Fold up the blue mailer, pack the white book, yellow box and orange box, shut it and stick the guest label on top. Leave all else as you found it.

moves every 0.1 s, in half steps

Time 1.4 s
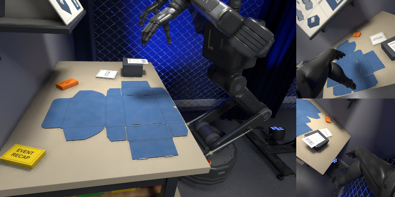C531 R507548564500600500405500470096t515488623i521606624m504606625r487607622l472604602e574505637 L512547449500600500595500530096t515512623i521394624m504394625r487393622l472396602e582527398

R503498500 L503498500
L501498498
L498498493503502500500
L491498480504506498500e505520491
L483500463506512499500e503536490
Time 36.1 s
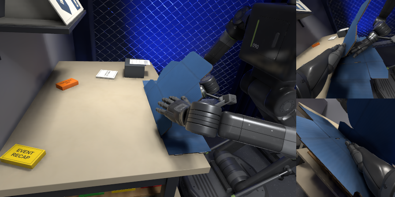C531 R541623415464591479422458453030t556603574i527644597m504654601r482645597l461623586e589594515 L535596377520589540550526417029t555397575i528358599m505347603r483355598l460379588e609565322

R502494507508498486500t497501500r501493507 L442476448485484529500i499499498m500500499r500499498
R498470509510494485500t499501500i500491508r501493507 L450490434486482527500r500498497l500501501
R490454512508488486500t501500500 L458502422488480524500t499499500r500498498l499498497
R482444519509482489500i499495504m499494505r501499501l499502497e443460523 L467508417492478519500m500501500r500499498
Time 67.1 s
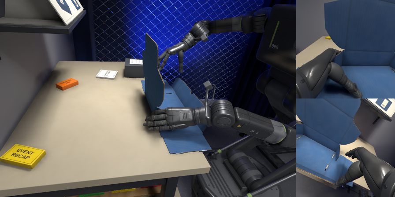C531 R535582463487598485403484483096t515491624i521602626m504603625r487604622l472602604e588545550 L520605394453565560588526541096t527533612i521422624m504394625r486379617l468388597e640598367

R551488507523506516500
R529494503514502508500
hold
hold
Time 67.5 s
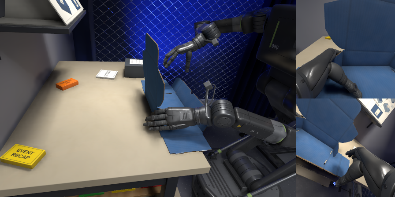C531 R541580465479598496404479483096t515491624i521603625m504603625r487604622l472602604e587546549 L520605394453565560588526541096t527533612i521422624m504394625r486379617l468388597e640598367

hold
R500498497
hold
R501498496
R502496494
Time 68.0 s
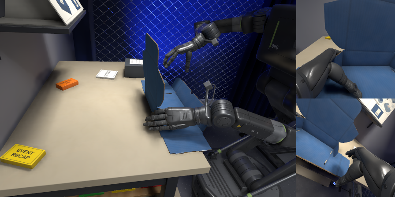C531 R541580465479598496404479483096t515491624i521603625m504603625r487604622l472602604e587546549 L520605394453565560588526541096t527533612i521422624m504394625r486379617l468388597e640598367

hold
hold
hold
R490532500502498494500
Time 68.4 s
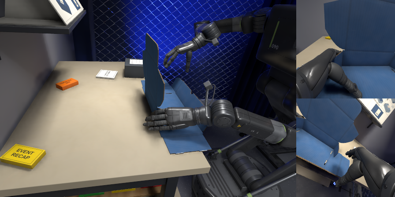C531 R541580465480598496404479483096t515491624i521603625m504603625r487604622l472602604e586546549 L520605394453565560588526541096t527533612i521422624m504394625r486379617l468388597e640598367

R478564498503498490500
R470574496504498488500
R465560495503498490500e493510487
R458542492502498488500
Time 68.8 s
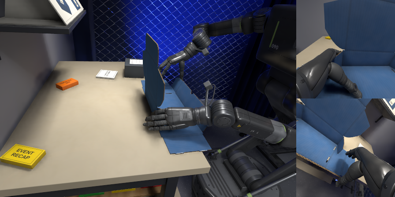C531 R535594464488599498403488481096t515491624i521603625m504603625r487604622l472602604e586549547 L520605394453565560588526541096t527533612i521422624m504394625r486379617l468388597e640598367

R452528487502498488500
R448514481502498491500
R449506474502500494500
R459502465
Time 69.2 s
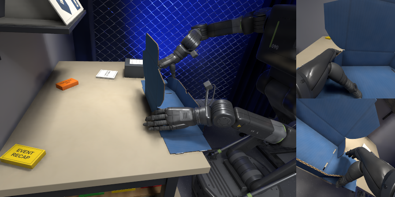C531 R525597461495600499402495480096t514490624i521603625m504603625r487604622l472602604e582550541 L520605394453565560588526541096t527533612i521422624m504394625r486379617l468388597e640598367

R472500455
R489498447500500500500
R500498443500498500500t502502501
R509498441e480504455
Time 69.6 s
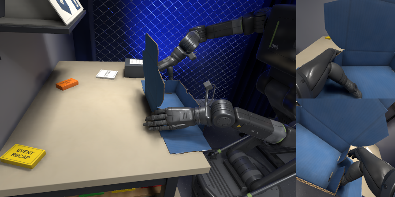C531 R523598451495600499402495479096t514491624i521603625m504603625r487604622l472602604e577551531 L520605394453565560588526541096t527533612i521422624m504394625r486379617l468388597e640598367

R512500440502498501500e481502456
R512498440502496501500t503501500
R514498444500496500500 L504516498
R509498463t504499500
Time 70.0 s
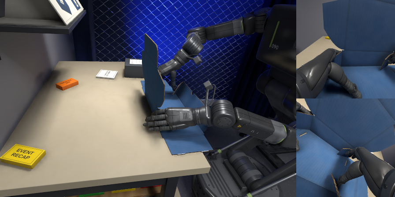C531 R525597439495600499403495477095t515492624i520602625m504603625r487604622l472602604e574552523 L520605393453565560588526540096t526534611i521422624m504394625r486379617l468388597e640597367

R505498491t503499500
R496496530i501502500
R489494561499504502500t501498499
R488490578498504506500
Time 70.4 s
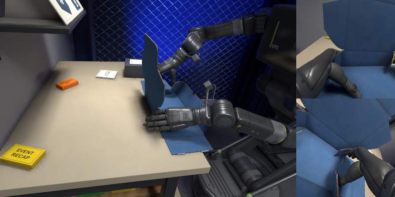C531 R523596449493600499403493479096t517491624i521602625m504603625r487604622l472602604e576552530 L520605393453565560588526540096t526534611i521422624m504394625r486379617l468388597e640598367

R493486579498504509500e529486572
R497482580499502514500t499499500e537484576
R501480572498502519500t498500500i500501499e539486573
R504488547497500513500
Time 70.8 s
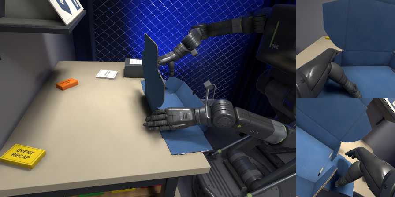C531 R523593463484599497403483480096t516490624i521601626m504603625r487604622l472602604e582549541 L520604393453565560588526540096t526534611i521422624m504394625r486379617l468388597e640597367

R502496517
hold
Ri500504499
hold
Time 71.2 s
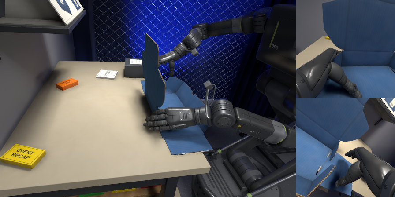C531 R523593463483599497404483480096t515491624i521601626m504603625r487604622l472602604e583549544 L520604394453565560588526540096t525534611i521422624m504394625r486379617l468388597e640598367

hold
L504514498492502509500
L504512498491502511500
L506512499491502511500
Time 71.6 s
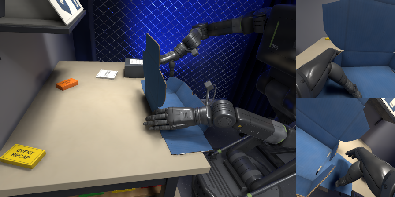C531 R523593463483599497404483480096t515491624i521603625m504603625r487604622l472602604e583549544 L520604394452565559587528540096t525535611i521422624m504394625r486379617l468388597e641598367

L504514498491504511500
L504516498
hold
hold
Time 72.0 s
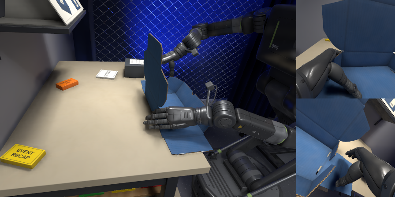C531 R523593463483599497404483480096t515491624i521603625m504603625r487604622l472602604e583549544 L520604394451564559587530540096t526535611i521422624m504394625r486379617l468388597e641598367

R532510524498496509500t500497499i500503499m500503500r500503500l500503499
R566522548495492516500
R586528562495490519500m500503500
R584526558495490519500t500499500 L504514498
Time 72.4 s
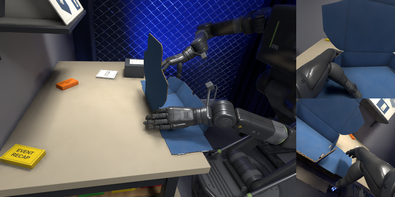C531 R535597473473596493407472476096t515488623i521606624m504606625r487607622l472603603e594550555 L520604394451564559587530540096t526534611i521423624m504394625r486379617l468388597e641598367

R583528557495490519500
R578532556495490519500
R569538548495494519500e572480548
R557548538495498519500e553494527
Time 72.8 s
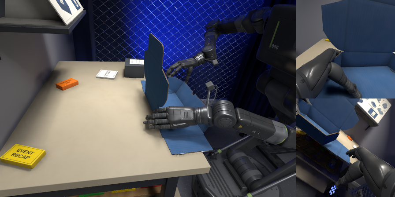C531 R550604484460591487413458472096t515488623i521606624m504606625r487607622l472603603e611547568 L520603394451564559587530539096t525534612i521423624m504394625r486379617l468388597e641598367

R537564525495502522500e533522506 L503518497
R519578515494508523500e519550489
R502580501494512523500e506568474
R488572493495512522500 L503518497
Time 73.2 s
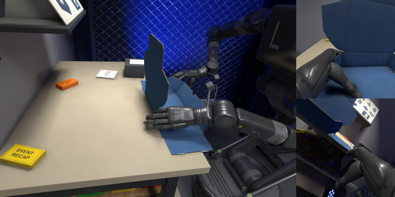C531 R553620486445583486420444479096t515488623i521606624m504606625r487607622l472603603e616555566 L520603394451564559587530539096t525534612i521423624m504394625r486379617l468388597e641598367

R478552490497510516500
R469536490497508510500
R462516490
R461498491
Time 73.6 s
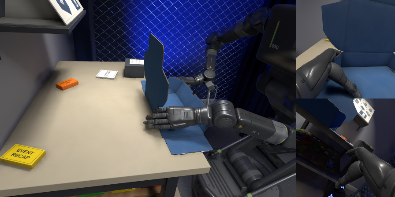C531 R546626485440579487423438484096t515488623i521606624m504606625r487607622l472603603e615564560 L520603394451564559587530539096t525534612i521423624m504394625r486379617l468388597e641598367

R468468492496500499500
R481442495491500498500
R491428492487500497500
R494426485483500496500e493466518
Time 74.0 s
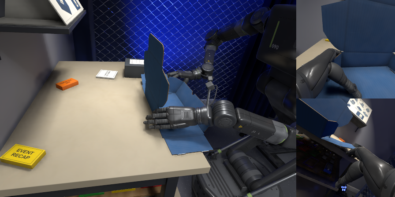C531 R543615483441579481422439488096t515488623i521606624m504606625r487607622l472603603e614561562 L520603394451564559587530540096t525534612i521423624m504394625r486379617l468388597e641598367

R496430476478500495500e491472511
R497430469477500497500
R499434460475498496500 Lt479495502i500500501
R501438454473500496500 L504518498493502505500t474494502i500502502
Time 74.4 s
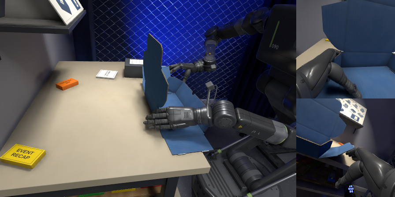C531 R543600475444575466420440501096t515488623i521605625m504606625r487607622l472603603e612557563 L521603394451564559587530540096t525533612i521421625m504394625r486379617l468388597e641598367

R501442447470500496500 Li500505502
R499448440470500496500 Lt475494501i500506501
R496456435470500496500i500502499e476526473 L497518497t476495500i500507500
R494464434472502500500e475534464 Lt478495501i500508499
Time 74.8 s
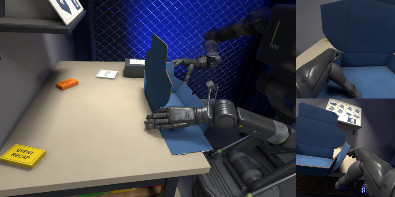C531 R543591464445569452419443512096t515488623i521605625m504606625r487607622l472603603e609560560 L521603394451564559587529540096t523532613i521423626m504394625r486379617l468388597e641598367

R492472440475502506500e479540460 L500518497
R486480445480500509500
R475490454488498508500i501505498
R469494462498492506500i502505498 L501518498
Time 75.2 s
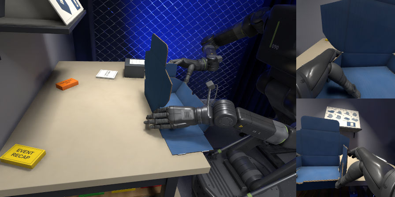C531 R539587453442559444422441519096t515487623i520603625m504606625r487607622l472603603e605568552 L521603394451564559587529540096t523532613i521425626m504394625r486379617l468388597e641598367

R465494470506486502500i502506498 L501516498
R467496474513480497500
R475496474519476495500
R486498476523476493500t501502501
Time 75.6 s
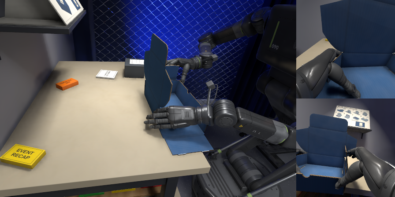C531 R534586448451566443419441502096t514486622i521609623m504606625r487607622l472603603e600564550 L521603394451564559587529540096t523532614i520425626m504394625r486379617l468388597e641598367

R490500477528480491500e461456497
R492502478530484491500t501503501i502499500e456454490
R494502479536488490500i502498501
R496504479537492489500t501504501i502497501
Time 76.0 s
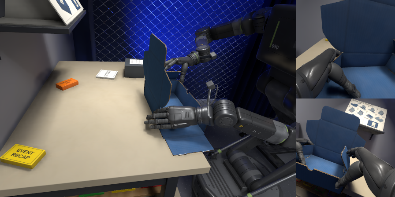C531 R533587445461580454417448481096t515487623i521609623m504606625r487607622l472603603e591556549 L521603393451564559587529540096t523532614i520425626m504394625r486379617l468388597e641598367

R496506479537496489500i502497501
R497508482540500489500t501503501i502496501
R497510485542504490500i501497501
R496512486542506490500i500497501
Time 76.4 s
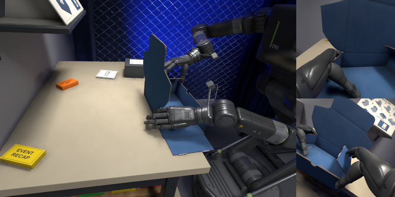C531 R533589442466592480413462469096t515488623i523606624m504606625r487607622l472603603e580550538 L521603393451564559587529540096t523532614i520424626m504394625r486379617l468388597e641598367

R494514488540506491500t501503501i499496502
R496512489540506491500i499497501e458478440
R496514492540508491500i499498501e461478437
R496512492539508493500i499498500
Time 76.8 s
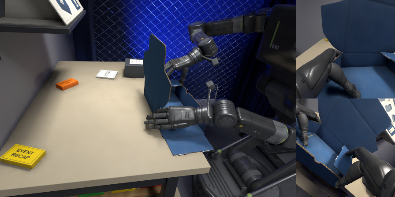C531 R532591441470595507410475464096t515489623i522603625m504606625r487607622l472603603e573546526 L521603393451564559587529540096t523532614i520425626m504394625r486379617l468388597e641598367

R497510495525506494500i499501500
Ri499501499
Rt501501500
Ri499501499
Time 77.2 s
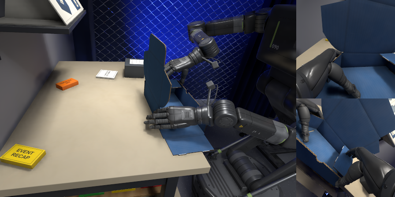C531 R532591441471595511410477464096t516489623i521604624m504606625r487607622l472603603e572545524 L521603393451564559587529540096t523532614i520425626m504394625r486379617l468388597e641598367

hold
R499502504502498494500t499504501i500491502m500495500r500495500l500496502
R504496508507490482500i500485502m500489500r500489500l500491504
R506490512510484472500i500483501m500487500r500489500l500490505
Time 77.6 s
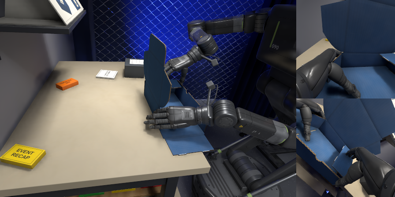C531 R533590442477597512410484459094t516491624i520600625m504601625r487599622l473595607e571544525 L521603393451564559587529540096t523532614i520425626m504394625r486379617l468388597e641598367

R508490512511480468500i500484501m500487500r500489500l500489503
R507490511510478469500i501486500m500487500r500489500l500489501
R505492509508476471500i501492500m500487500r500489500l500494501
R501494508506474474500i500494500m500488500r500489500l500496500
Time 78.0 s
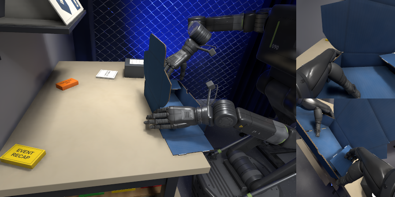C531 R535587444495599516417505444078t515493624i521585625m504587625r487586622l473584609e571538527 L521603393451564559587529540096t523532614i520425626m504394625r486379617l468388597e641598367

R497496507504472480500i500494500m500495500r500495500
R494500508501468486500m500495500r500496500e505486517
R491504508499466492500t500508501m500499500e506490518
R489506507497464495500t501523502i500490500m500496500
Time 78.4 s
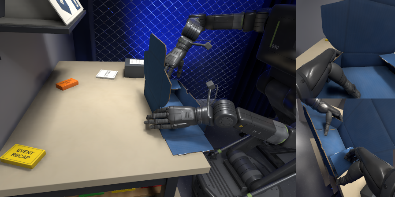C531 R533587445499599515435511425065t515501625i521580625m504580624r487581622l473582609e572535531 L521603393451564559587529540096t523532614i520425626m504394625r486379617l468388597e641598367

R489506507495462496500t501537500i500484498m500493499
R488508506495462496500t502537497i500481497m501491499
R486508504495462496500t502528494i500486497m501491499
R486510504495462496500t500490499i500513502m500504502
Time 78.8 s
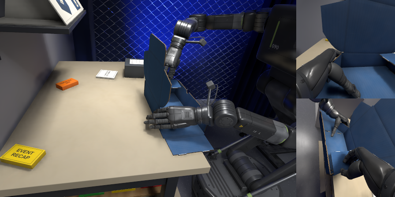C531 R530587445498599511458509410020t517533623i521564623m505571623r487581622l473582609e573536533 L521603393451564559587529540096t523532614i520425626m504394625r486379617l468388597e641598367

R486514504493464497500t499481499i500517503m500508502
R487516507490464497500t497474501m499512503
R487516507488464498500t498487500i500509501m499509502
R488516506488464498500t500499500i500502500m499510502
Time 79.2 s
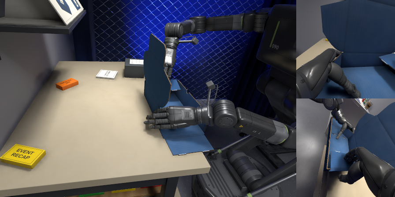C531 R528589446497600501483501402056t515510624i521582626m504580625r487581622l473582609e574540533 L521603393451564559587529540096t523532614i520425626m504394625r486379617l468388597e641598367

R489516504488464496500t500504501i500499500
R489516504488464496500i500498500m500506502
R487516503487464497500
R489516501487466497500m500502501
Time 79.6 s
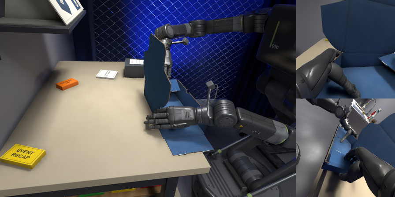C531 R526590446500600492505492400054t515514625i521580626m504585626r487581622l473582609e574543530 L521603393451564559587529540096t523532614i520425626m504394625r486379617l468388597e641598367

R489516501487464497500m500500501e491514470
R492512501491470498500m500498500
R497508500496484499500m500497500
Rm500496500
